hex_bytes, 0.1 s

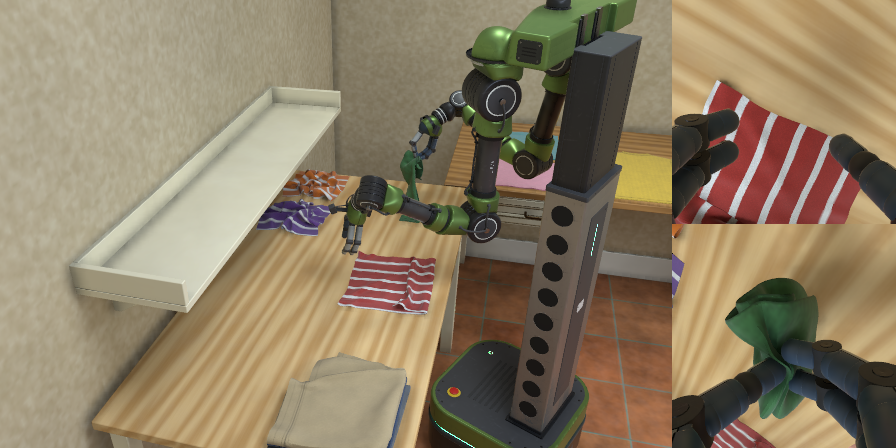R 275 991 2142, -39 91 -15, 85 42 33, 0, tips 0 -7 142, 12 7 144, -12 9 145. L 9 1011 1596, -26 96 7, -12 -11 99, 60, tips 0 39 146, 12 -37 147, -12 -38 147. Base. Camera 1182, -1 51 86, 100 2 0

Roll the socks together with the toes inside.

8197C07808217EA7DCFFF80080080080080080080080080080080080080080080085E800800800800800800800800800800800800
